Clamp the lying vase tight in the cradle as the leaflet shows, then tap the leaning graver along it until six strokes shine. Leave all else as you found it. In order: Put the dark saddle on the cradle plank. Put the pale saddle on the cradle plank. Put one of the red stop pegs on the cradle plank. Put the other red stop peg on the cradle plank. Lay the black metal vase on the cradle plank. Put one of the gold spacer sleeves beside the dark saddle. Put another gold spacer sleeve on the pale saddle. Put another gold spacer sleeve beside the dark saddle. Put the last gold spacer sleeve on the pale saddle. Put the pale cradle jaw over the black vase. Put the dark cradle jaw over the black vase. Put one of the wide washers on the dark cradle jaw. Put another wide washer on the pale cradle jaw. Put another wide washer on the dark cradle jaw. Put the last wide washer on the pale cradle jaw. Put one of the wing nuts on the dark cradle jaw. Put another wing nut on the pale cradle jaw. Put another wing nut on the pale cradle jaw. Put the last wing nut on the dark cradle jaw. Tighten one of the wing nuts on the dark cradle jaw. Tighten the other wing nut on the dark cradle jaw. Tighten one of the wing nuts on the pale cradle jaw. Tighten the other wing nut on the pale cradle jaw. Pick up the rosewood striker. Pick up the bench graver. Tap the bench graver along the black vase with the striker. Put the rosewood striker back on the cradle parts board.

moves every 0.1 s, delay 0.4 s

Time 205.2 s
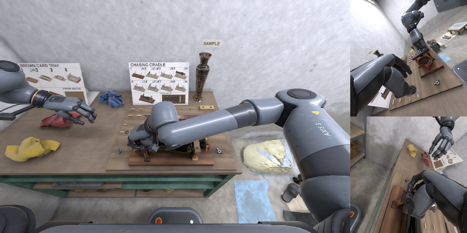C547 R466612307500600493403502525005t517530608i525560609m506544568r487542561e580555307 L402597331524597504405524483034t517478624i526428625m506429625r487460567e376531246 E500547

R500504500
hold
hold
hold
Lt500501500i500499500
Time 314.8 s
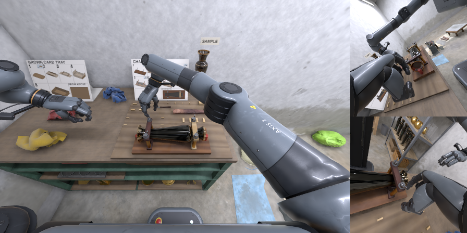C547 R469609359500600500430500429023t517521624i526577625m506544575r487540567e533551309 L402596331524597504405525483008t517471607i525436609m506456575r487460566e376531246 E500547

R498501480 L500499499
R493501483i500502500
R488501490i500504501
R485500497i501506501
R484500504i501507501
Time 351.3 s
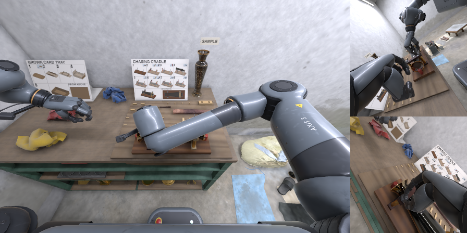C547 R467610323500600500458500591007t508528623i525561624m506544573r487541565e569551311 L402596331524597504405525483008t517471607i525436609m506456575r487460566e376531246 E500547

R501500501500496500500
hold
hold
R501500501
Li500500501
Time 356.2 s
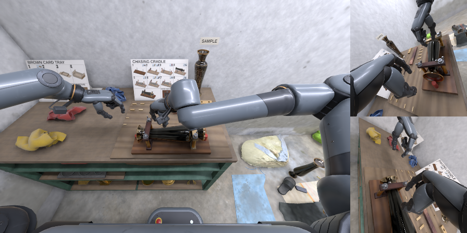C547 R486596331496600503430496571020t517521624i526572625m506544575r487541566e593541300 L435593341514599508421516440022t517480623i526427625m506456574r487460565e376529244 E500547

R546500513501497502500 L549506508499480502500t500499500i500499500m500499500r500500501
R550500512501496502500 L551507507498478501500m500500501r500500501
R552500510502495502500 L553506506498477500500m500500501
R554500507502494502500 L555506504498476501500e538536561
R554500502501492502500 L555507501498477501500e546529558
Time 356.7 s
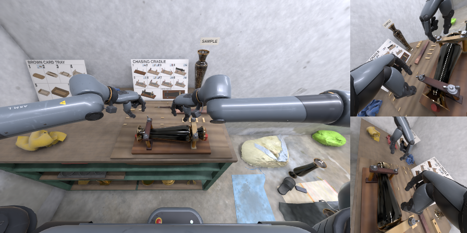C547 R508596339494600505426492567020t517521624i526572625m506544575r487541566e610539285 L458596346507599509444511418018t517479623i526431625m506456574r487460566e376539257 E500547

R555500499501489502500 L556507500498477501500e557523556
R553500495501487502500 L555507499497477501500
R552500492501487502500 L554507498497478501500
R552500489501486503500 L549507497497480501500
R552500487500486503500 L543506497497482501500
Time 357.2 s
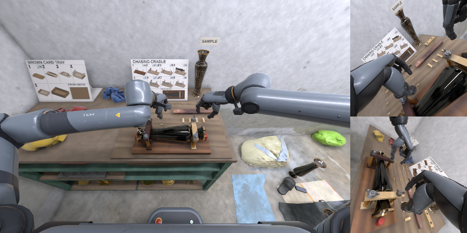C547 R537597343488599507419486558020t517521624i526572625m506544575r487541566e621533264 L487600348503600506482506402019t517479623i526429625m506456575r487460567e392559287 E500547

R551499486500486502500 L532504498498487501500
R550499486501487502500 L521503499499492501500
R546500487500488502500 L512502500499495500500
R538500489500490502500 L507501500500497500500
R528501492499492501500 L504500500500498500500
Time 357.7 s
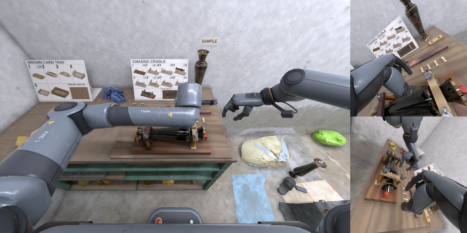C547 R564596338481598507409480537020t517521624i526572625m506544575r487541566e624530250 L512604347500600501519501402019t517479623i526429625m506456575r487460567e424566306 E500547

R519502495499494500500
R512501497499496500500
R507500498
R503500498
R501500499500499500500
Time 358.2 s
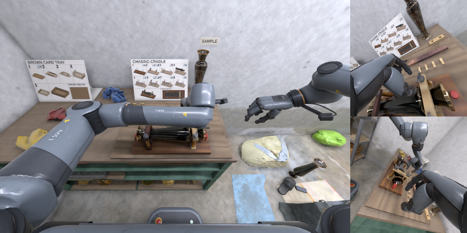C547 R584596333476597506405476521020t517521624i526572625m506544575r487541566e624529245 L517604348499600500526500404019t517479623i526429625m506456575r487460567e434567309 E500547

hold
hold
hold
L500506496
L501511494500500499500e498503499
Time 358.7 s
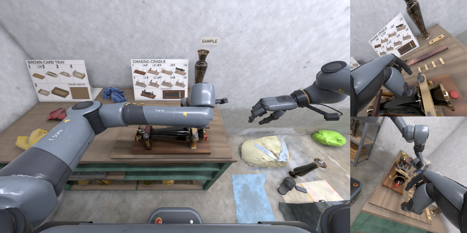C547 R588596332476597504405475517020t517521624i526572625m506544575r487541566e624530246 L518604348500600500526500404019t517479623i526429625m506456575r487460567e435567309 E500547

L503513497
L504512502
L509508504
L514502504
L517500499
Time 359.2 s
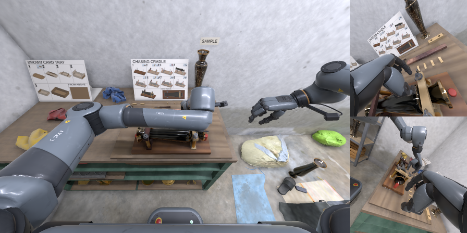C547 R588596332476597504405476517020t517521624i526572625m506544575r487541566e624530246 L518607346501600500526500404019t517479623i526429625m506456575r487460567e434568308 E500547

L517500493
L514500488
L510500486
L502500485
L495500485i500505499
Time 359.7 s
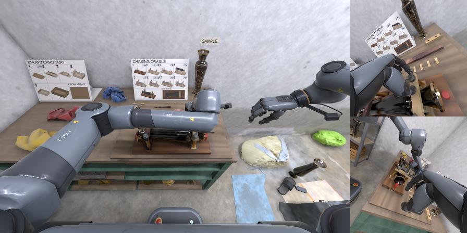C547 R588596332476597504405476517020t517521624i526572625m506544575r487541566e625530246 L524610347500600500527500404021t517479623i526427625m506456575r487460567e440568309 E500547

L488500489
L483500494i500506499e484499499
L481500501
L481500506
L482500511
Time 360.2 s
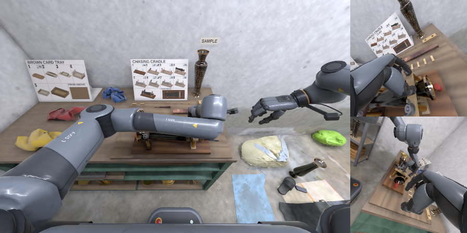C547 R588596332476597504405475517020t517521624i526572625m506544575r487541566e624530246 L526610340501600500526500403021t517479623i526426625m506456575r487460567e442570308 E500547

L487502514
L495503516i500496501
L504503515i501494501
L513501511i501494501
L518500505i501494501
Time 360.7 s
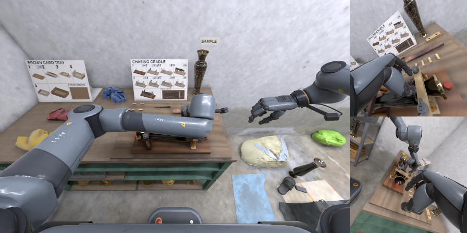C547 R588596332476597504405475517020t517521624i526572625m506544575r487541566e624530247 L518610343501600500526500403017t517479623i525435624m506456575r487460567e434570308 E500547

L519499499
L518500494i500497501
L515500489e512498501
R501500499 L510500486i500502500
R500500499 L502500485i500504499
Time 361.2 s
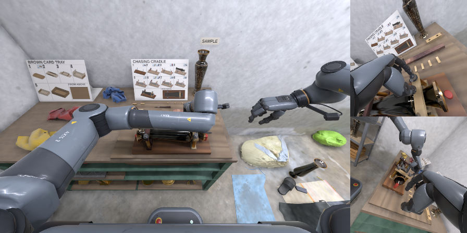C547 R588596332476597504405476517020t517521624i526572625m506544575r487541566e624530246 L522611347500600500527500404020t517479623i526428625m506456575r487460567e438569308 E500547

L495500485i500506499
L488500489i500507499
L483500494i499507499
L481500500i500506499
L481500506
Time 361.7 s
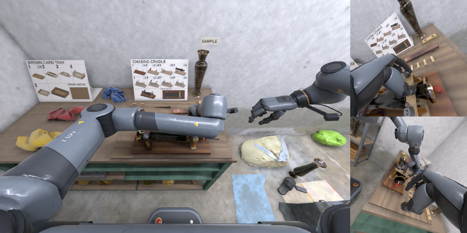C547 R588596332476597504405475517020t517521624i526572625m506544575r487541566e624530246 L527611341501600500526500404022t517479623i526423626m506456575r487460567e442569309 E500547

L482500511
R498500501 L486502514
L495503516i500496500
L504502516i501495501e506494503
R502500500 L513501512i501495501
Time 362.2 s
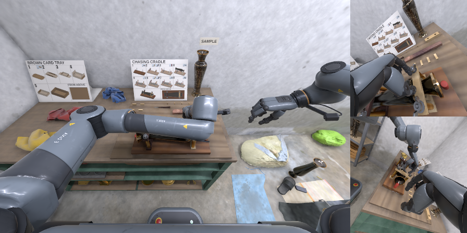C547 R588596332476597504405475517020t517521624i526572625m506544575r487541566e624530246 L519610341501600500525500403017t517479623i525434624m506456575r487460567e435571308 E500547

L517500506i501495501
L518500499i501495501
R500500500 L518500494
L515500489
L511500486i500502500
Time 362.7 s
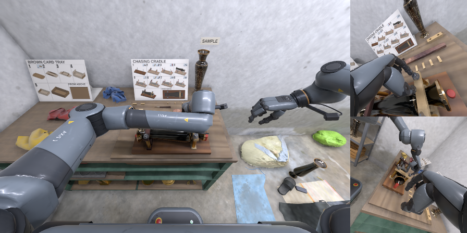C547 R588596332476597504405476517020t517521624i526572625m506544575r487541566e625530246 L520611347500600500526500404019t517478623i526431624m506456575r487460567e436568308 E500547

L503500485i500504499
L495500485i500506499
L488500489i500507499
L483500494i499507499
L481500500i500506499
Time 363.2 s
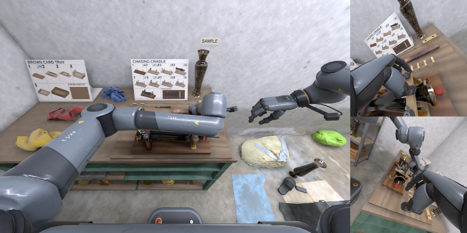C547 R588596332476597504405476517020t517521624i526572625m506544575r487541566e624530246 L527611343500600500527500404022t517478623i526423626m506456575r487460567e443569309 E500547

L481500505e483496499
R498500500 L482500510i500503500
L486502514i500499501
L494503516i500496501
L502503516i501494501
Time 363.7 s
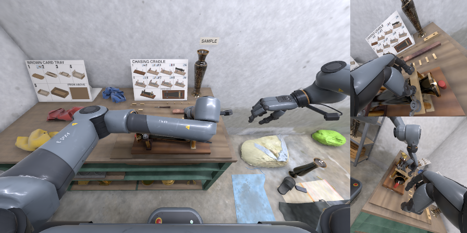C547 R588596332476597504405475517020t517521624i526572625m506544575r487541566e624530246 L521611340501600500525500403019t517479623i526431624m506456575r487460567e437571308 E500547

R501500501 L511502512i501494501
R502500500 L518500506i501495501
L519500500i501495501
L518500494
R500500499 L516500489
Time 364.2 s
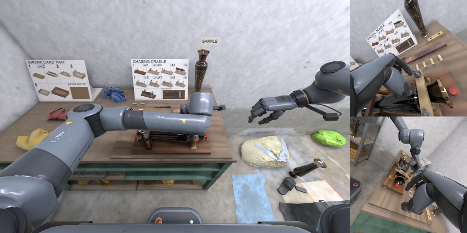C547 R588596332476597504405476517020t517521624i526572625m506544575r487541566e625530246 L518611347501600500526500404018t517478623i525432624m506456575r487460567e434569308 E500547

L511500486i500502500
L503500485i500504499
R500499500 L497500486i500506499
L496500491
Li500507499
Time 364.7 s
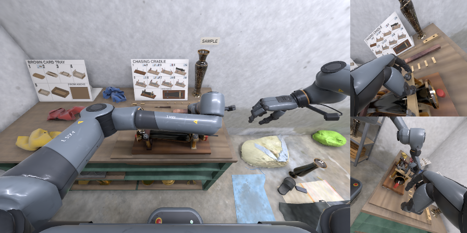C547 R588596332476597504405476517020t517521624i526572625m506544575r487541566e624530246 L527611345500600500527500404022t517478623i526423626m506456575r487460567e442569309 E500547

hold
Li500506499
L499499499
L494499498
L487500496e488497500
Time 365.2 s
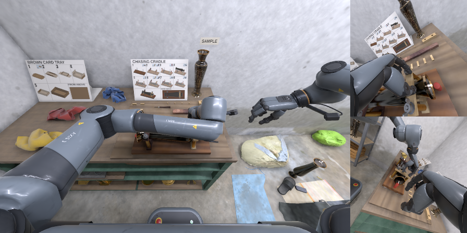C547 R588596332476597504405476517020t517521624i526572625m506544575r487541566e624530246 L526611340501600500526500403021t517479623i526427625m506456575r487460567e442571308 E500547

L483500499e483498499
L481500503i500501500e483500498
L482500508i500499500e485499498
R499500500 L485502513i500497501
L492503515i501495501
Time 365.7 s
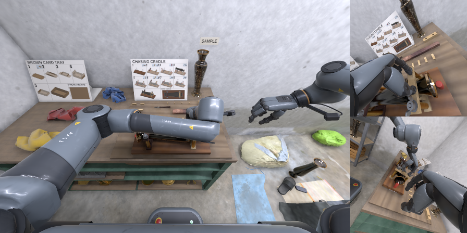C547 R588596332476597504405475517020t517521624i526572625m506544575r487541566e624530246 L523611339501600500526500403019t517479623i526431624m506456575r487460567e439570308 E500547

L500503516i501494501
L508502512i501494501
L515501506
L514500502i501496501
hold
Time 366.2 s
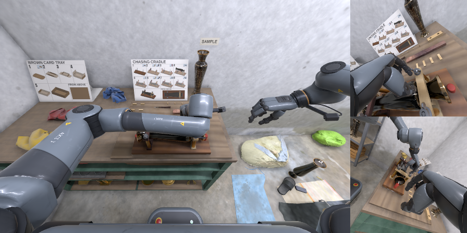C547 R588596332476597504405476517020t517521624i526572625m506544575r487541566e625530247 L517611344501600500526500403017t517479623i525433624m506456575r487460567e433570308 E500547

L502500500
hold
hold
Li500501499e499488503
L502500499e497473506
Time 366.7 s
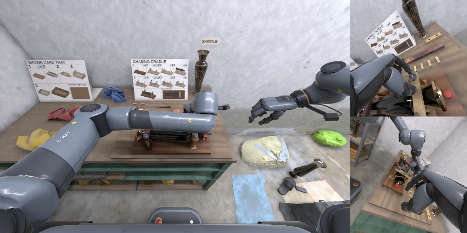C547 R588596332476597504405476517020t517521624i526572625m506544575r487541566e624530246 L522612347500600500527500404020t517478623i526427626m506456575r487460567e438569308 E500547

Le498462507
L502500499500501500500i500502500e502459506
Le503456504
Li500503500e506458501
Re500498501 L501500499e508458498
